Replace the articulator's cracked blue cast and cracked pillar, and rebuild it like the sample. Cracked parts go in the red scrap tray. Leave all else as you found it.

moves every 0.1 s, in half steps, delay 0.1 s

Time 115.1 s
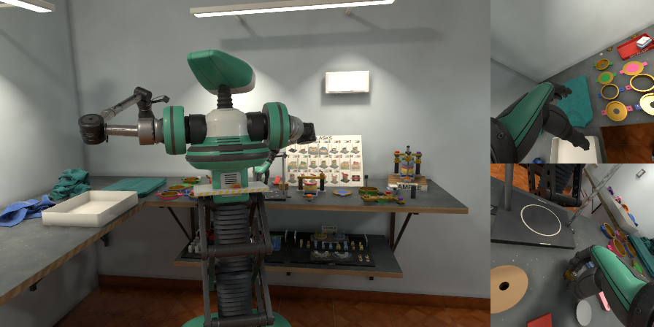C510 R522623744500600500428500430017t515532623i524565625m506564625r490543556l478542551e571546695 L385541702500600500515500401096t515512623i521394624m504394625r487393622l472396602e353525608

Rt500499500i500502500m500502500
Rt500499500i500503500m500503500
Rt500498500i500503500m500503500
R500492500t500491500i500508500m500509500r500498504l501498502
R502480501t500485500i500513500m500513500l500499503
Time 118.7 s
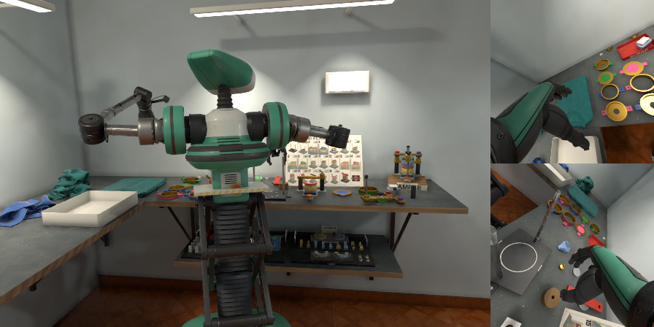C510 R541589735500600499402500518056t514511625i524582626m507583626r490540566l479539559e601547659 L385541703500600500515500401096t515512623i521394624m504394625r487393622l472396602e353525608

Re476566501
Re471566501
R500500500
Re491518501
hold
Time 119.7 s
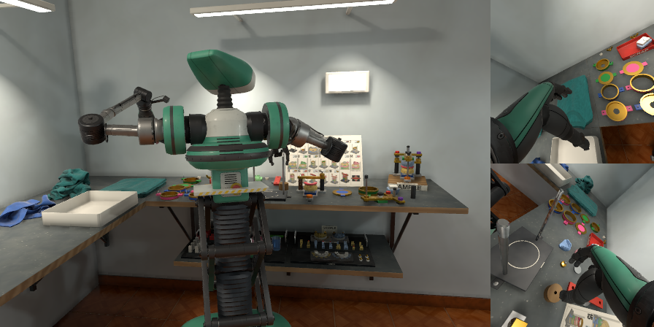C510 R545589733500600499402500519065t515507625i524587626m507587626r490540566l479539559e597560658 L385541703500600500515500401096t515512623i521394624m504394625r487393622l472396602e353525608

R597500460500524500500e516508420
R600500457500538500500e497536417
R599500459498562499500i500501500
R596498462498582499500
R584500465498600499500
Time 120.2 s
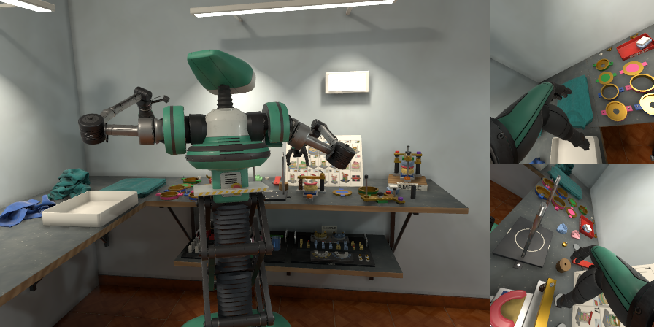C510 R569589724499600500414499551086t515496625i524597626m507597626r490540566l479539559e599564638 L385541702500600500515500401096t515512623i521394624m504394625r487393622l472396602e353525608

R568500472498608499500
R552500478498610499500
R541498484498610499500
R533500488498612499500
R528500490501612498500
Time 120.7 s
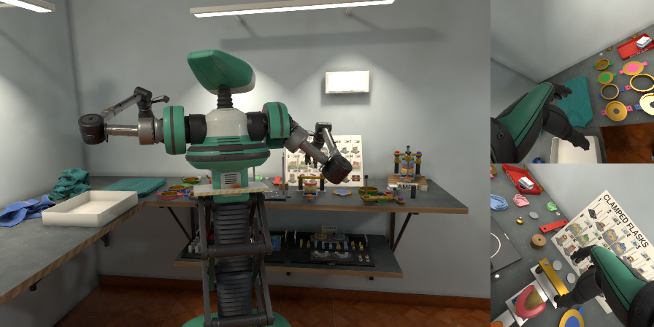C510 R584589718499600499489501599086t515496625i524597626m507597626r490540566l479539559e591575619 L385541702500600500515500401096t515512623i521394624m504394625r487393622l472396602e353525608

R526500489501612498500
R523498490500610500500
R522498494500610500500
R522500494500610500500
R518500494501598498500
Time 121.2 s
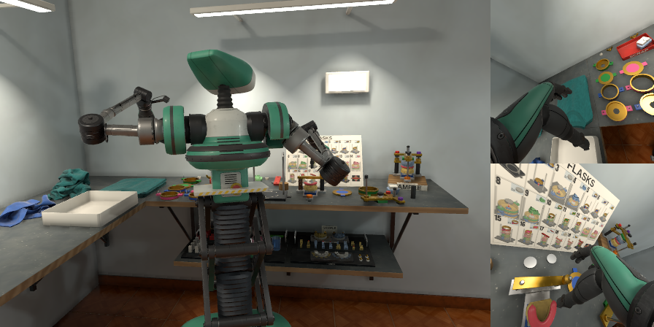C510 R591589715499600499575501567086t515496625i524597626m507597626r490540566l479539559e589577622 L385541702500600500515500401096t515512623i521394624m504394625r487393622l472396602e353525608

R512500496500578500500e537460552
R510498497500564500500e574392535
R510498496498560499500e587348531
R513500495498568499500e569332548
R512500496500576500500e542348561
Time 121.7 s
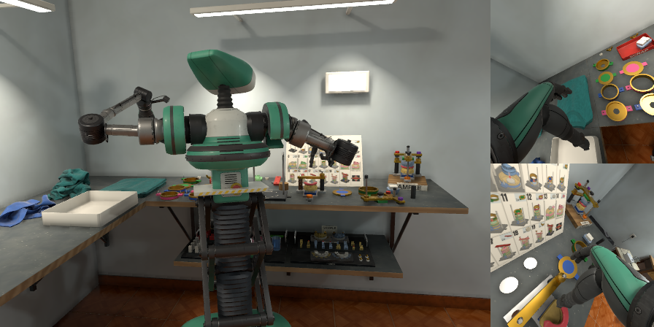C510 R594589714500600500600500508086t515496625i524597626m507597626r490540566l479539559e602560634 L385541702500600500515500401096t515512623i521394624m504394625r487393622l472396602e353525608

R507500499500566500500e520386556
R502500501499546502500
R502500501499524502500
R503498499
hold
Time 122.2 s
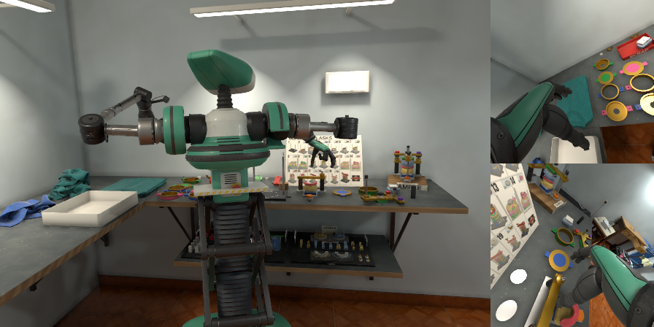C510 R596589714500600500594500466086t515496625i524597626m507597626r490540566l479539559e607536645 L385541703500600500515500401096t515512623i521394624m504394625r487393622l472396602e353525608

hold
hold
R497514501t500503500i500496500m500496500
R497528501t500509500i500490500m500490500
R497544501t500510500i500489500m500489500
R497548501t500509500i500490500m500488500
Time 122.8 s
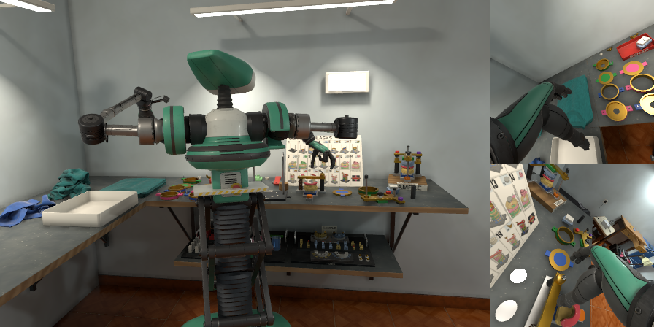C510 R596592713500600500594500467078t515500625i524593626m507593626r490540566l479539559e607536646 L385541702500600500515500401096t515512623i521394624m504394625r487393622l472396602e353525608

R497540501t500508500i500489500m500488500
R500526500t500508500i500489500m500489500
R500512500t500508500i500496500m500494500
Rt500508499i500495499m500496499
Rt500500499m500497499
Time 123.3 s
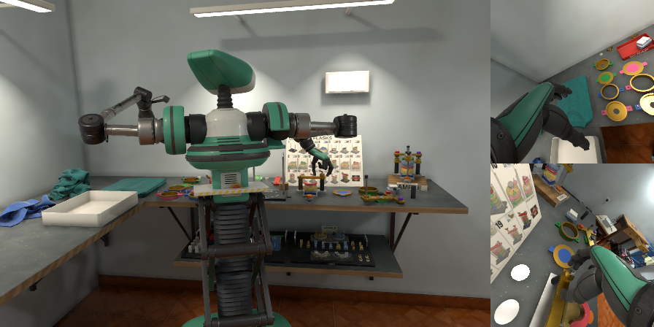C510 R595600714500600500594500467048t515513625i524577626m507576626r490540566l479539559e606535647 L385541703500600500515500401096t515512623i521394624m504394625r487393622l472396602e353525608

Rt500506499i499492499m500494499r500500498l500501499
Rt500503500i500499500m500500501r500500501l500500501
Rt500509500i500495500m500496500r500500501l500500501
Rt500511500i500491500m500492500r500500501
Rt500511500i500490500m500490500
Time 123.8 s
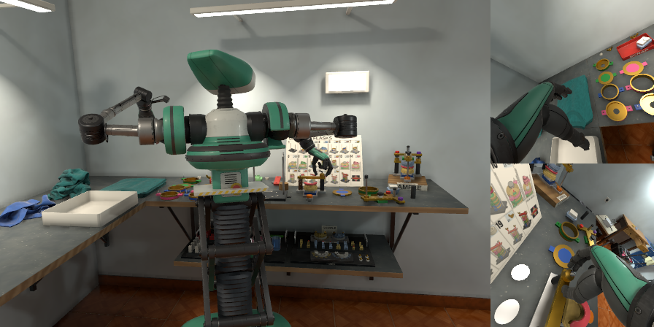C510 R595600714500600500594500467037t515520624i524572625m507572625r490540566l479539560e606535647 L385541702500600500515500401096t515512623i521394624m504394625r487393622l472396602e353525608

Rt500504500i500496500m500495500
Rt500503500i500502500m500501500
Rt500506498i499496499m500496498l500500499
Rt502521493i498489497m499489496r500500497l501500498
Rt504533486i498481494m499482492l501500497
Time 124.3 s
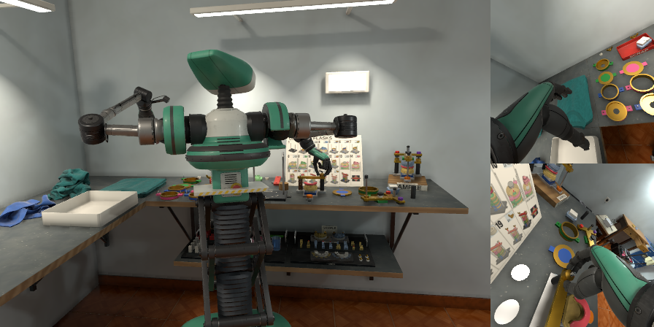C510 R595600714500600500594500467020t515530624i524565625m507565625r490540566l478539560e606535647 L385541702500600500515500401096t515512623i521394624m504394625r487393622l472396602e353525608

Rt504535484i497481493m499481491r500500497
Ri497481493r500500497l501500497
R499500502503498499500t504535483r500500497
R498500499500494500500m498481491r500500497l501500498
R498500499500486500500t503534484m498482492r500500497l500500498
R500500500500478500500t502532485l500500498
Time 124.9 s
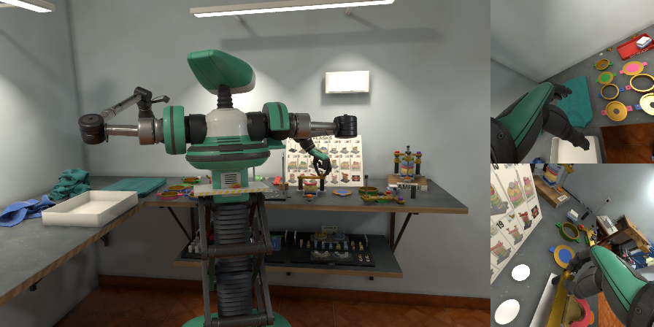C510 R595600714500600500595500468016t516532624i523564625m506563625r490540561l480539555e607535647 L385541702500600500515500401096t515512623i521394624m504394625r487393622l472396602e353525608

R500500500500470500500t502530487i498482494m501484493r500501497l500500498
R500500500500466500500t501528487i498483494m501485493l500501498
R500500500500460500500t501527489i498484495m501486494e501518460
R500502500502454501500t501525490i497486495m500487494r499501499
R500500500502452501500t502523492i497488496m500487495l500501499e494534446
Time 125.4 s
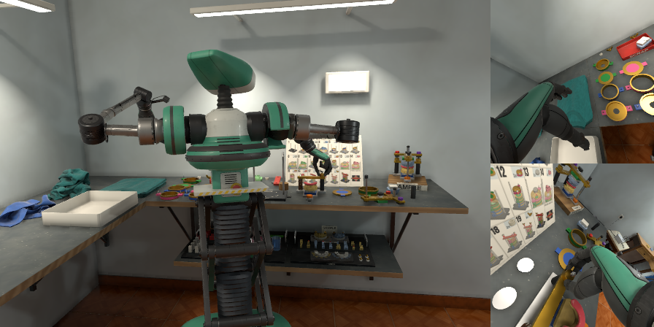C510 R595600713500600500600500494016t515532623i525563625m505563625r490541557l479540552e607540640 L385541702500600500515500401096t515512623i521394624m504394625r487393622l472396602e353525608

R500500500500454500500t503520492i497489496m500489495r500501499
R500500500500464500500t503519493r500501499l500501499
Rt503518494i498490497m500490496l500501499
Rt503523492i498487496m500488495r500502499
Rt504529488i497485494m500485493
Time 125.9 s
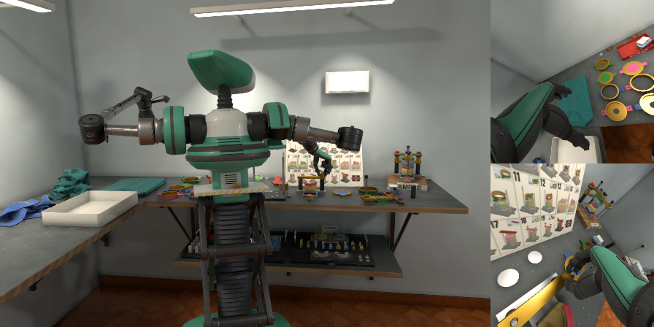C510 R596600713500600500596500526016t515531624i524563625m506563625r490542556l478541551e606546629 L385541702500600500515500401096t515512623i521394624m504394625r487393622l472396602e353525608

R499500502500500500500i497484494
R500500500500496500500t504527489i497486495m500486494e497512492
R498500499500478500500t503524491i497487496m500487495e490532468
R499500497500454500500t503523492i497488496m500488495e477552441
R497500497500424500500t503521492m500489495e461566410
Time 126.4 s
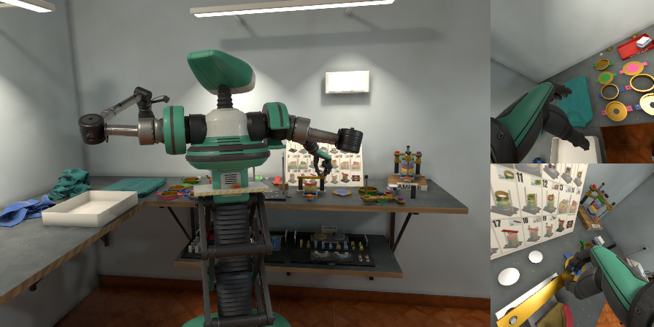C510 R596601713500600500595500532016t514532624i524563625m506563625r490543556l478542550e605548626 L385541703500600500515500401096t515512623i521394624m504394625r487393622l472396602e353525608

R497502497500400500500t503520493i498488496
R499502497500386500500
R500500496500384500500t503519494m500489496
R499500497502388501500
R501500498502392501500
